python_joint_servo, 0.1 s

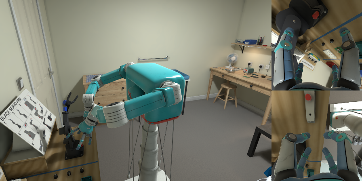R joints 56 42 -67 105 65 -84 -59, 419 -153 911, 5 5 -100, -64 77 1, 46, tips 0 -29 123, 30 0 123, 0 30 123, -29 0 123. L joints 84 30 -95 100 -134 67 -84, 512 50 963, 56 -6 -82, -82 9 -57, 124, tips 0 73 123, 72 0 123, 0 -65 126, -73 0 123. Torso joints 539. Base. Camera 504 897 1595, -37 -85 -38, -92 39 0
right.servo_j([0.978, 0.733, -1.163, 1.832, 1.139, -1.461, -1.029])
right.gripper.move(0.046)
right.move_thumb(0.000, -0.029, 0.123)
right.move_index(0.030, 0.000, 0.123)
right.move_middle(0.000, 0.030, 0.123)
right.move_ring(-0.029, 0.000, 0.123)
left.servo_j([1.466, 0.524, -1.654, 1.738, -2.337, 1.165, -1.469])
left.gripper.move(0.124)
left.move_thumb(0.000, 0.073, 0.123)
left.move_index(0.072, 0.000, 0.123)
left.move_middle(0.000, -0.065, 0.126)
left.move_ring(-0.073, 0.000, 0.123)
torso.move(0.539)
base.move(0.000, 0.000, 0.000)

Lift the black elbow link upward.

right.servo_j([0.922, 0.845, -1.136, 1.847, 1.181, -1.407, -1.121])
right.move_thumb(0.000, -0.030, 0.123)
left.servo_j([1.486, 0.508, -1.641, 1.723, -2.313, 1.176, -1.484])
left.gripper.move(0.126)
left.move_index(0.073, 0.000, 0.123)
left.move_middle(0.000, -0.083, 0.118)
